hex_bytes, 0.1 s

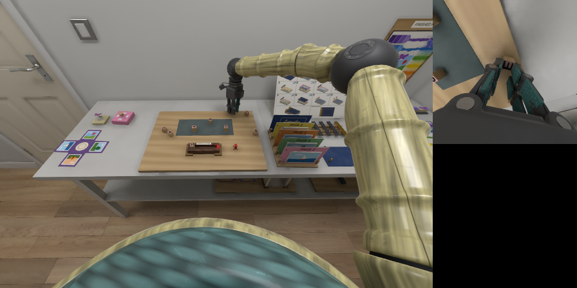R 95 546 759, 1 100 0, 63 0 77, 21. Camera 602, 0 74 67, 100 0 0

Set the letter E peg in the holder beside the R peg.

7F47997608008007A6FFB
